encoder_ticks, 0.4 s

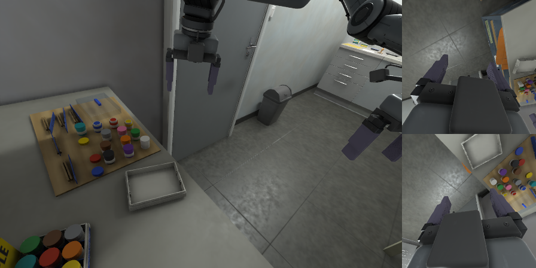R joints 106 54 -120 113 -70 1 147, 431 -302 314, 0 0 -100, 0 -100 0, 94. L joints 59 -11 7 34 -75 -102 80, 637 75 300, 0 0 -100, 0 -100 0, 94. Torso joints 649. Base. Camera 876 -345 527, -76 16 -63, 9 99 14
3249,2665,679,3336,1247,2065,3720,94,2721,1921,2125,2436,1200,888,2963,94,649,0,0,2048

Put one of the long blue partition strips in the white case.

3247,2692,671,3346,1249,2054,3690,54,2721,1920,2126,2436,1198,887,2964,94,649,0,0,2048
